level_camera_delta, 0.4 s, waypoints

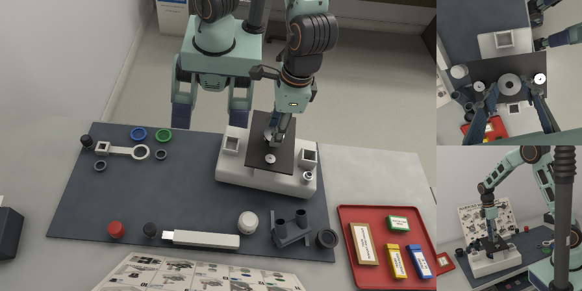R 179 571 438, -1 100 0, 6 0 100, 52. Base. Camera 767, 4 83 56, 100 -5 0

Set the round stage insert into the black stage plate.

R500502500499500502498 B500500500
